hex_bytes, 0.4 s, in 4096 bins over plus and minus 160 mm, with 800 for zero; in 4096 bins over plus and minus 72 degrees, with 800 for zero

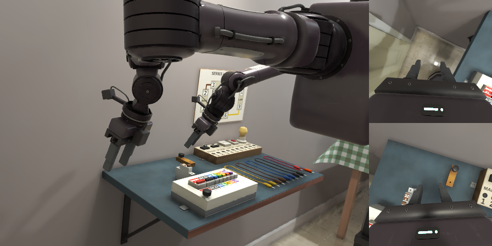R 62 339 1165, -45 87 19, 40 0 92, 40. L -134 286 742, -30 95 12, 46 3 89, 51. Base. Camera 458, 3 22 97, 99 -12 0

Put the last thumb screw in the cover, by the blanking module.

A11BE89BC7A184289CA288008008008008008008A6800800800
